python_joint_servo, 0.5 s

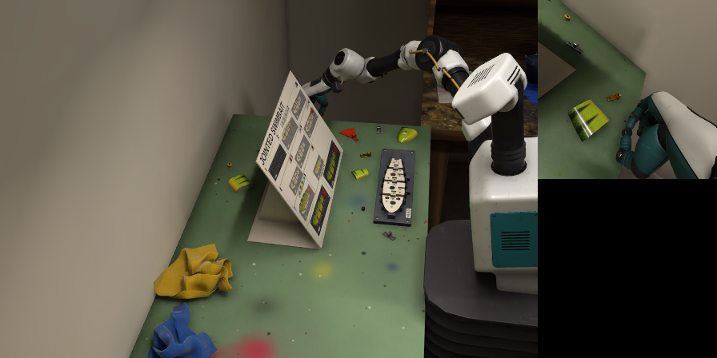R joints -44 117 59 9 29 109, 568 -604 25, 6 0 -100, 100 1 6, 3, tips 18 33 106, 18 58 107, 7 44 67, -10 41 60, -21 40 54. Torso joints 204. Base. Camera 254 1165 1226, 20 -75 -63, -98 -21 -5
arm.servo_j([-0.771, 2.045, 1.033, 0.158, 0.511, 1.895])
arm.gripper.move(0.003)
arm.move_thumb(0.018, 0.033, 0.106)
arm.move_index(0.018, 0.058, 0.107)
arm.move_middle(0.007, 0.044, 0.067)
arm.move_ring(-0.010, 0.041, 0.060)
arm.move_little(-0.021, 0.040, 0.054)
torso.move(0.204)
base.move(0.000, 0.000, 0.000)

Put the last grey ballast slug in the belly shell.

arm.servo_j([-0.734, 2.042, 1.018, 0.084, 0.540, 1.958])
arm.gripper.move(0.001)
arm.move_thumb(0.017, 0.033, 0.105)
arm.move_index(0.018, 0.055, 0.106)
arm.move_ring(-0.010, 0.041, 0.059)
